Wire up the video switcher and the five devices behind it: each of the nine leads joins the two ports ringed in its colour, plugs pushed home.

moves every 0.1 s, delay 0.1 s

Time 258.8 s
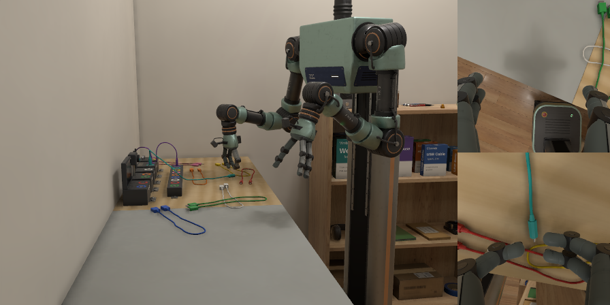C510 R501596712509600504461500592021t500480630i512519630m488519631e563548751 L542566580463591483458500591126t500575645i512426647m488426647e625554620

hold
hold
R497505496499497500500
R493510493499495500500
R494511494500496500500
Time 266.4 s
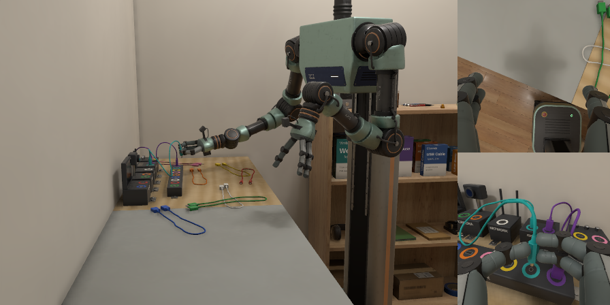C510 R443579723404512476475489596005t500488629i512510630m488510631e568542765 L542566580463591483458500591126t500575645i512426647m488426647e625554620

R492512496500523507500t500514491i500488493
R495510496501518504500
R497507497501513502500
R498503499501509501500
R500501500500504500500
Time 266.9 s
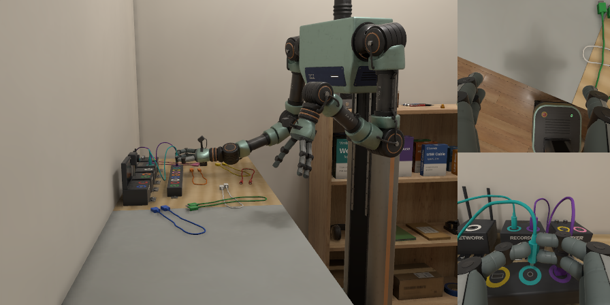C510 R440583722400505506505487599005t500488629i512510630m488510631e567551745 L542566580463591483458500591126t500575645i512426647m488426647e625553620

R501499500
hold
hold
hold
R501505499
R502510499500499500500
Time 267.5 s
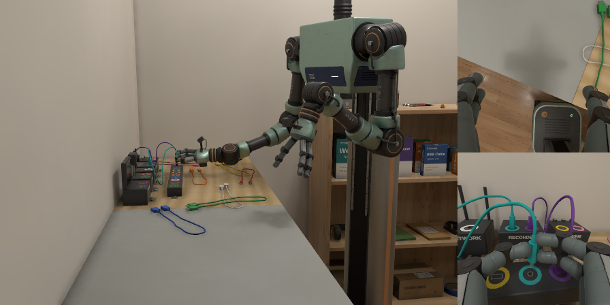C510 R440584722400505507506487599005t500488629i512510630m488510631e567551744 L542566580463591483458500591126t500575645i512426647m488426647e625553620

R502509499
R501505500
R500503500
R500502500
R500502500
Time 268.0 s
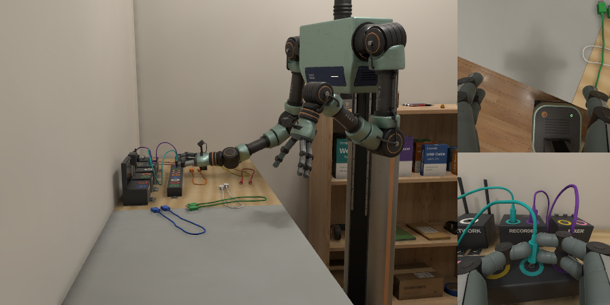C510 R440588721400505506505487599005t500488629i512510630m488510631e566551743 L542566580463591483458500591126t500575645i512426647m488426647e625553620

R501503500
Rt500515490i500487492
Rt500517488i500485491m500484490
Rt500519487i500484490m500482489
Rt500520486i500483489
hold
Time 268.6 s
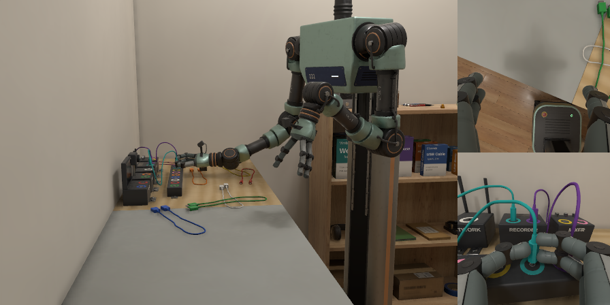C510 R440588721400505506505487599004t500489629i512510630m488510631e566551742 L542566580463591483458500591126t500575645i512426647m488426647e625553620

R501503500
R501505500
R501506501
R501507501
R501508501
R501510501
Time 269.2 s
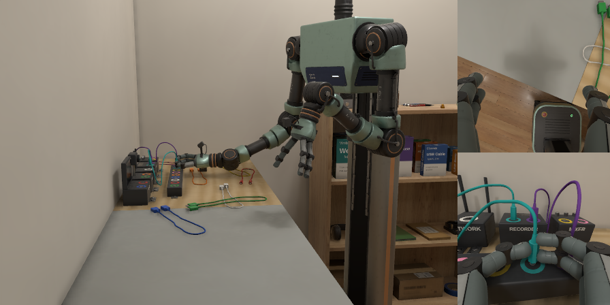C510 R440589721400505506506487599004t500489629i512510630m488510631e565551742 L542566580463591483458500591126t500575645i512426647m488426647e625553620

R501511501
R501512501
R501512501
hold
hold
R501504501
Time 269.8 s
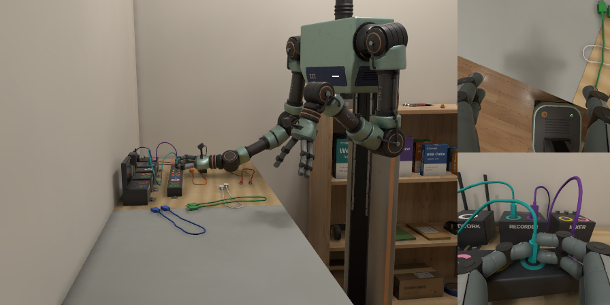C510 R440590721400504506506487599004t500489629i512510630m488510631e564551741 L542566580463591483458500591126t500575645i512426647m488426647e625553620

R501500500
R501498500
R501497500
hold
Rt500517488i500485491m500484490
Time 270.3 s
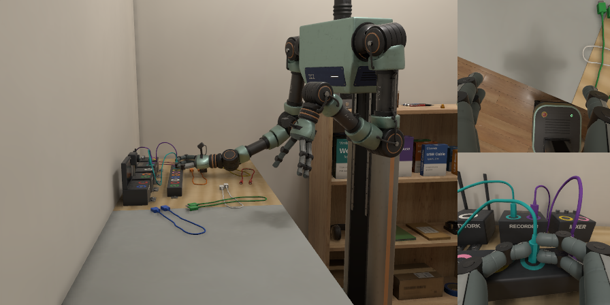C510 R440590721400506506505487599004t500489629i512510630m488510631e565551742 L542566580463591483458500591126t500575645i512426647m488426647e625554619

Rt500515490i500487493m500485492
Ri500487492
Rt500516489i500486492m500485491
R500498500t500511492i500491494m500490493
Rt500501498i500500498m500499498
R501499500t500494501i500506500m500506500
R502499500t500493501i500507500m500507500
R506498500t500493501m500506500
R510498500t500497500
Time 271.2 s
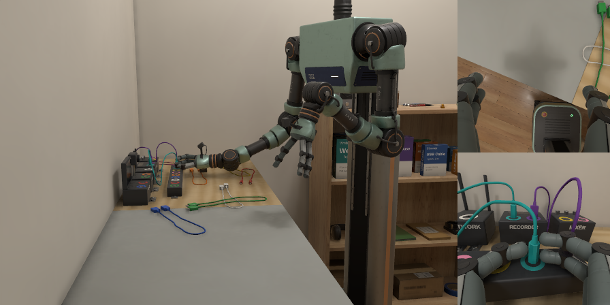C510 R440589721400505506505487599017t500482629i512517630m488517631e566551742 L542566580463591483458500591126t500575645i512426647m488426647e625553620

R516495499i500501500m500501500
R520492499500499500500t500501500
R517490501501495500500i500499500m500499500
R511489503503490499500
R509486504505485497500
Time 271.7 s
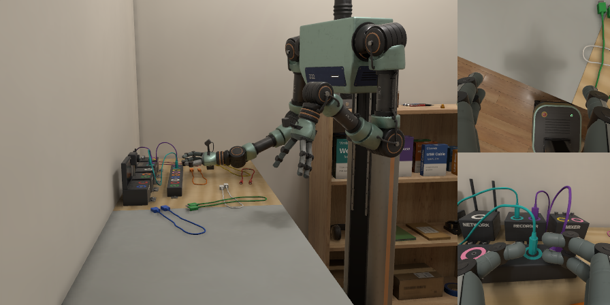C510 R448586721400506499498486599018t500482629i512517630m488517631e573549749 L542566580463591483458500591126t500575645i512426647m488426647e625554620

R511483504506481495500
R514481504508477493500
R515482503510475493500
R513484501512475492500
R510487499513476491500
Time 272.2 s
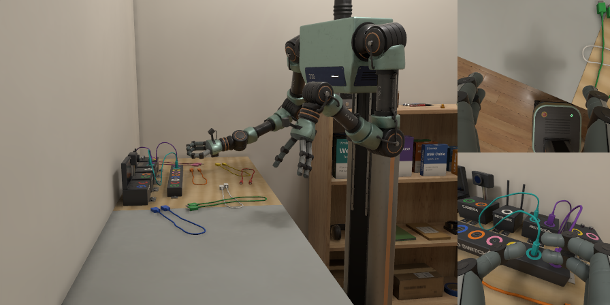C510 R455578722410522462458473586018t500482629i512517630m488517631e571532778 L542566580463591483458500591126t500575645i512426647m488426647e625554619

R507488498514477491500
R504489497515477491500
R501489496517477490500
R500489497519476489500
R500489500521476488500
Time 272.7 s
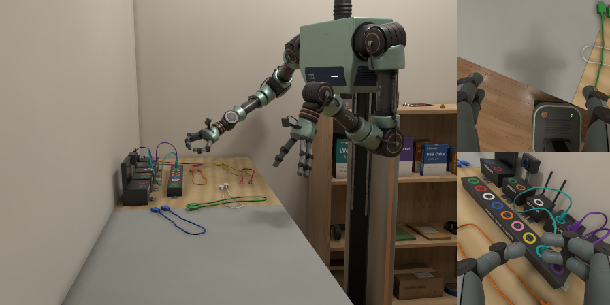C510 R457574720438551440422464551018t500482629i512517630m488517631e551506794 L542566580463591483458500591126t500575645i512426647m488426647e625554620

R502491504521476487500
R506494511521477488500
R509496518522476489500
R513499527523477490500
R514501535524476492500
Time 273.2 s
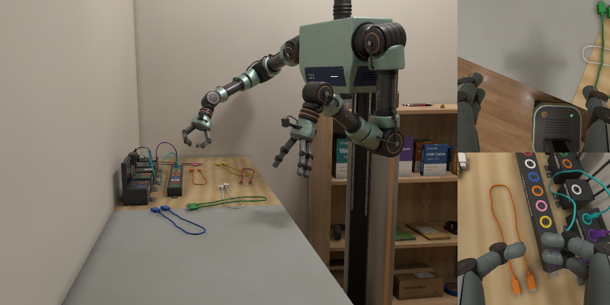C510 R460573728477583449404473499018t500482629i512517630m488517631e539495794 L542566580463591483458500591126t500575645i512426647m488426647e625554620

R512504538525476495500
R509506539525475498500
R505508538525474500500
R503509534523475502500
R503508527520478502500
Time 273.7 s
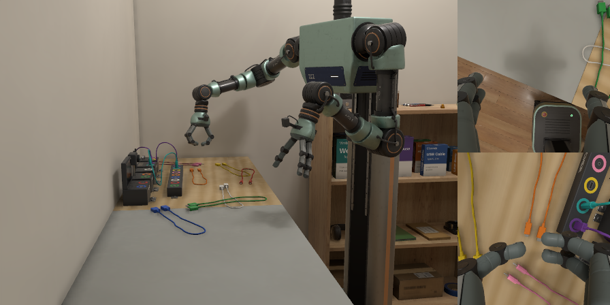C510 R464577749495599484415487448018t500482629i512517630m488517631e538502791 L542566580463591483458500591126t500575645i512426647m488426647e625554619

R503506522518482501500
R503503514514487500500
R503501508509491500500
R503500504505495500500
hold
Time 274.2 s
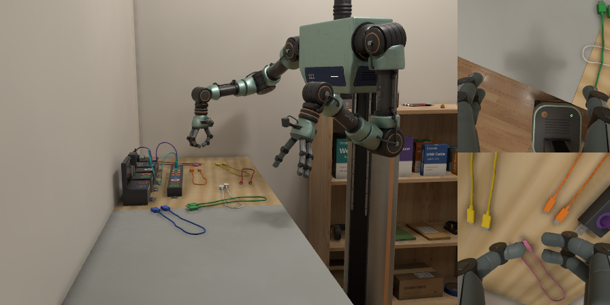C510 R465579757496600504429500429018t500482629i512517630m488517631e538508788 L542566580463591483458500591126t500575645i512426647m488426647e625553619

hold
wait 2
B500500499
B503504491
B509511475
B516518457
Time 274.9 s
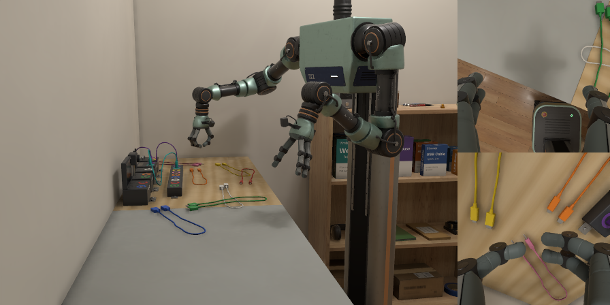C510 R467579760496600504427500432018t500482629i512517630m488517631e541509788 L538566581462591484461500592126t500575645i512426647m488426647e623554617

B521524444
B524527436
B524528433
B523526436
B520522445
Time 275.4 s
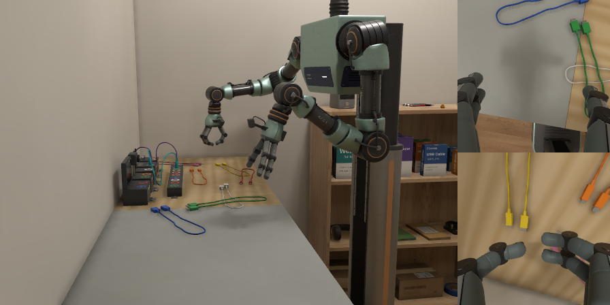C510 R483579772497600506414500450018t500482629i512517630m488517631e562509784 L512566581460591493482500598126t500575645i512426647m488426647e603554599

B515517458
B509510474
hold
hold
hold
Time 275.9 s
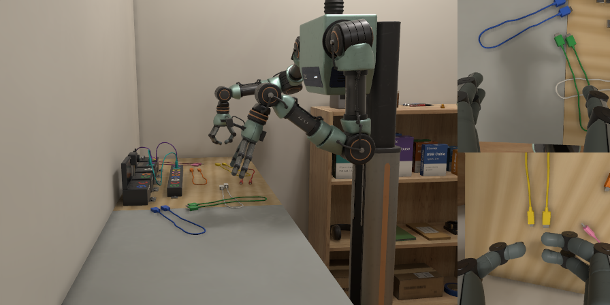C510 R489579776497600506410500457018t500482629i512517630m488517631e569508782 L503566584459591496491500600126t500575645i512426647m488426647e594553594

hold
hold
hold
hold
hold
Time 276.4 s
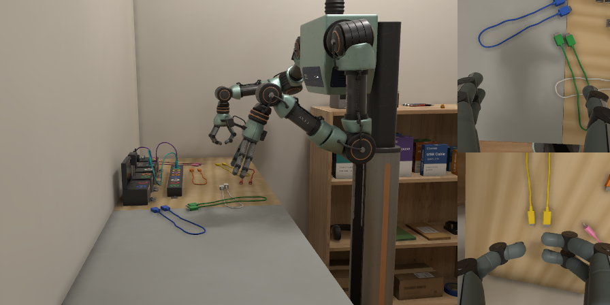C510 R489579776497600506410500457018t500482629i512517630m488517631e569509782 L503566584459591496491500600126t500575645i512426647m488426647e594554594

hold
R501501499 L501501499
R501507499e500509499 L501508499e499508500
R501514499e500516500 L501516499e499517500
R501519499e500520501 L501520499e499522501
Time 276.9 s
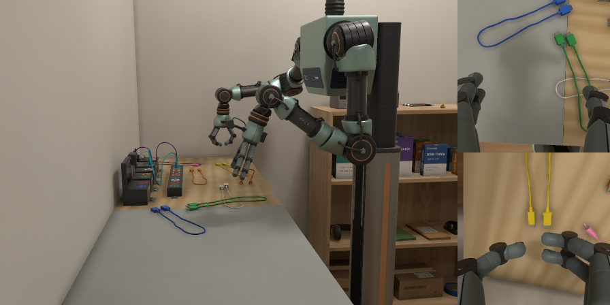C510 R489583776497600506410500457018t500482629i512517630m488517631e569512781 L503570584459591496491500600126t500575645i512426647m488426647e595557594

R501517499e500519500 L501517499e498520500
R501510499e500512500 L501511499e499513500
R501503500
L501500499
hold
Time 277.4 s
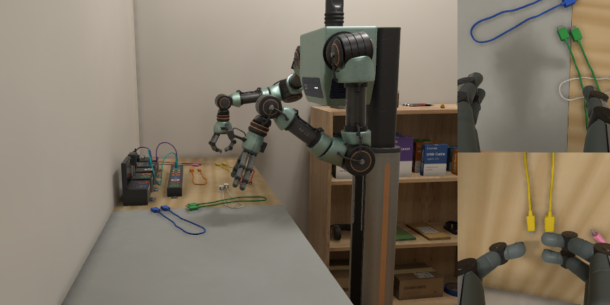C510 R489588776497600506410500457018t500482629i512517630m488517631e569517782 L503575584459591496491500600126t500575645i512426647m488426647e594562594

hold
R501499499
R501503499t500497500i500503500m500503500
R502511498
R502517498t500498500
R502519498m500501500
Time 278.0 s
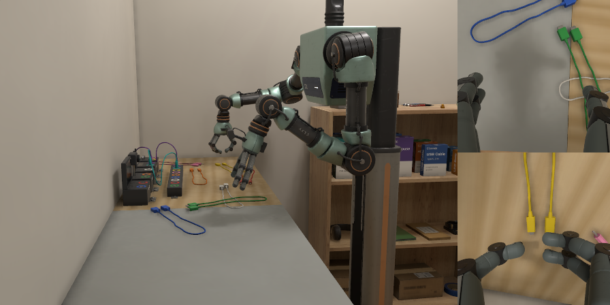C510 R490591776498600506410500457022t500480629i512519630m488519631e569522779 L503575584459591496491500600126t500575645i512426647m488426647e594562594

R501515499
hold
hold
hold
R502499499
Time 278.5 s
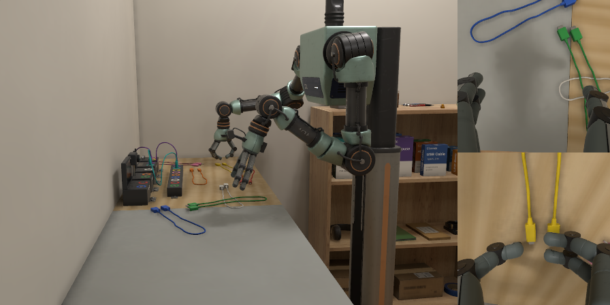C510 R490596776497600506410500457023t500479629i512520631m488520631e570525777 L503575584459591496491500600126t500575645i512426647m488426647e594562594

R504502498
R509508496
R510511495
R507511496
R502508498
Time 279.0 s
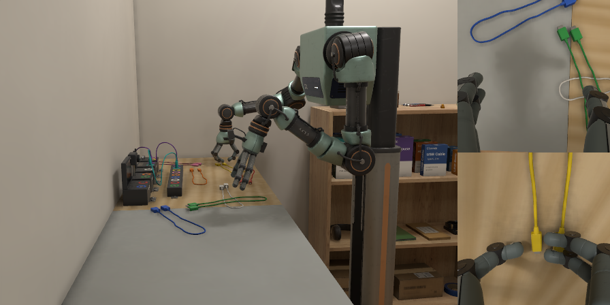C510 R493601775497600506410500457023t500479629i512520631m488520631e572527777 L503575584459591496491500600126t500575645i512426647m488426647e595562594

R501504499
R502501500500502500500
R506500502500505500500
R509500503500507500500
R510501503500508500500
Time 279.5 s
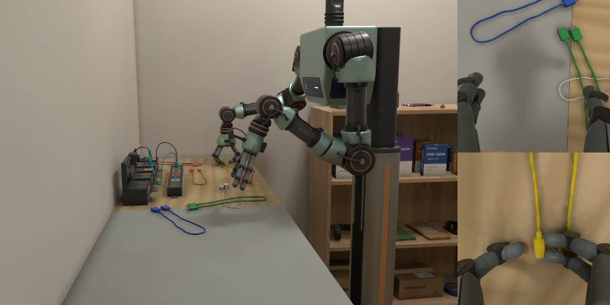C510 R494602775498600506407500462023t500479629i512520631m488520631e573526777 L503575584459591496491500600126t500575645i512426647m488426647e594562594

R509503503500508501500
R510505503500508500500
R508505503500506500500
hold
R500501500500500500500
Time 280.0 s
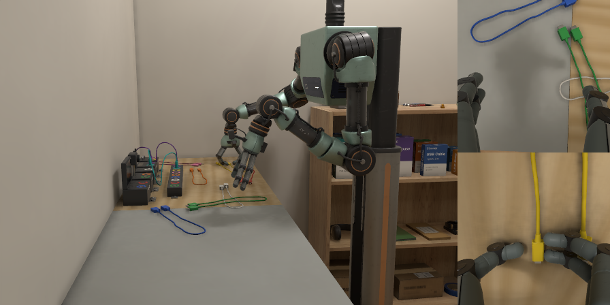C510 R498604777498600506404499473023t500480629i512519629m488520631e575523779 L503575584459591496491500600126t500575645i512426647m488426647e594562594

Ri500500502
Ri500501502
hold
Rt500500501
Rt500505501i500496501m500495500
hold
Ri500496501m500495500
Rt500503500i500496501m500495500
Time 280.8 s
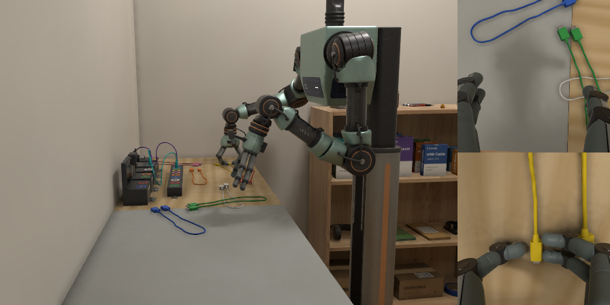C510 R497604777498600505404499473015t500484629i512516630m488516631e575523779 L503575584459591496491500600126t500575645i512426647m488426647e594562594

Ri500496501m500495500
Rt500503500i500496501m500495500
Rt500499500i500500501m500499500
Rt500501499i500499500m500499499
Rt500503498i500498499m500497498
Rm500497498
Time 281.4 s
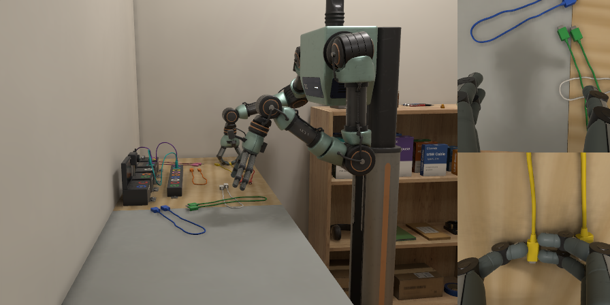C510 R497604777498600505404499473010t500485629i512512630m488512631e575523779 L503575584459591496491500600126t500575645i512426647m488426647e594562594

R502500500t500504498i500497499m500496498
R502497500
R501493500
R500489499
R501489499t500503499i500498500m500498499
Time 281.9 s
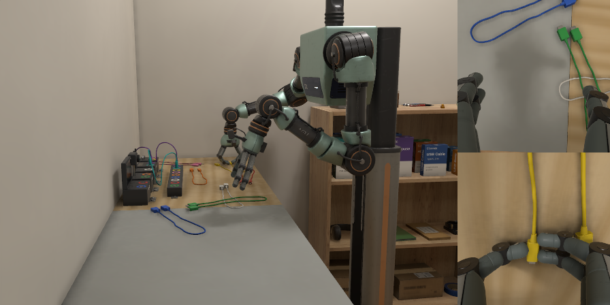C510 R497602777498600505404499473009t500485629i512512630m488511630e575521780 L503575584459591496491500600126t500575645i512426647m488426647e594562594

R501493499
hold
Ri500498499
hold
R501496498501499499500t500506498i500495498m500495498
R502489494t500510494i500491495m500491495
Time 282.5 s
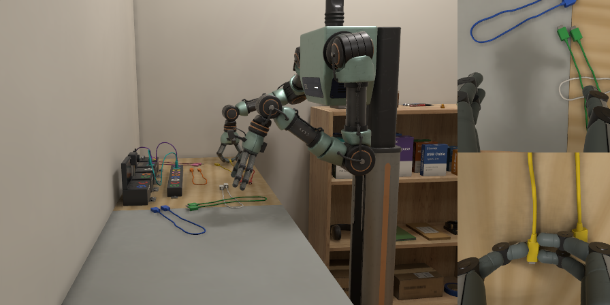C510 R497600777498600506404500472009t500486629i512512630m488511630e574519781 L503575584459591496491500600126t500575645i512426647m488426647e594562594

R503482488501500499500t500514491i500488493m500488493
R504477480501500499500
R504477473t500514492i500488493m500488494
R503480469m500487494
R503485471499500500500
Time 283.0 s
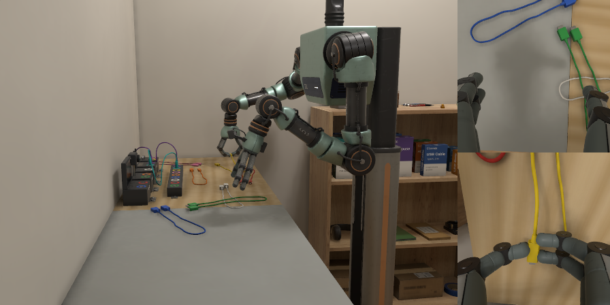C510 R498590766499600507404501472007t500487629i512511630m488511630e573514784 L503575584459591496491500600126t500575645i512426647m488426647e595562594

R503490477498500501500t500514491m500487493
R502495486
R502498493
hold
hold
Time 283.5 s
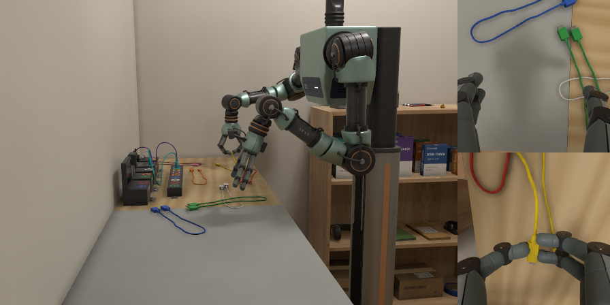C510 R499588759499600506404500472007t500487629i512511630m488511630e573515783 L503575584459591496491500600126t500575645i512426647m488426647e594562594

hold
B500503500
B500511499
B499520498
R501497497501500501500 B499521498
hold
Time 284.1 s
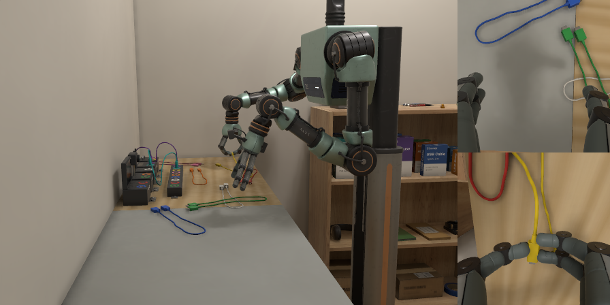C510 R500588753498600506404500472007t500487629i512511630m488511630e575515777 L503575578459591496491500600126t500575645i512426647m488426647e595562587

hold
hold
hold
hold
hold
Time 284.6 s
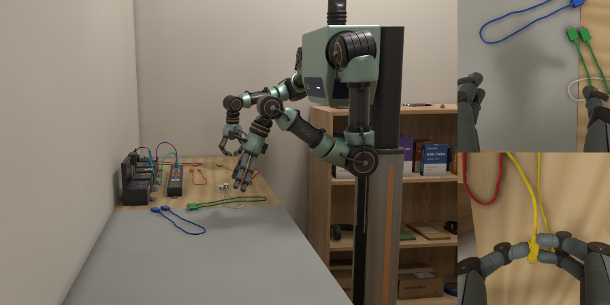C510 R500588754498600506404500472007t500487629i512511630m488511630e575515777 L503575579459591496491501600126t500575645i512426647m488426647e595562587

hold
hold
hold
hold
hold
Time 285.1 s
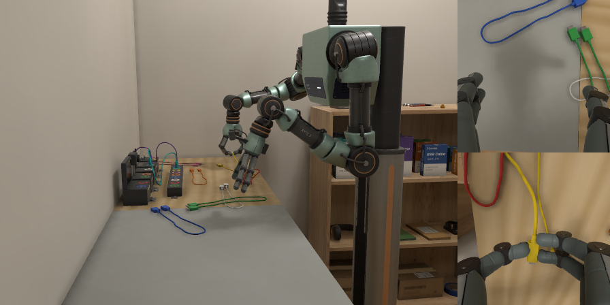C510 R500588753498600506404500472007t500487629i512511630m488511630e575515777 L503575578459591496491500600126t500575645i512426647m488426647e595562587

R501497499
R499490499498501499500
R495482499494502497500
R487474498489505497500
R478468497484509499500
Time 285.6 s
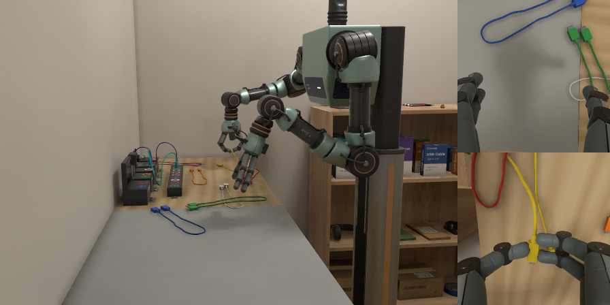C510 R498582753501600498403500476007t500487629i512511630m488511630e572510778 L503575578459591496491500600126t500575645i512426647m488426647e595562587

R466469495478512505500
R455472494473515510500
R450480494472516515500t500516490i500487493m500486492
R448486493472517517500t500517488i500486492m500484491
R449492493474517518500t500519487i500484491m500483490
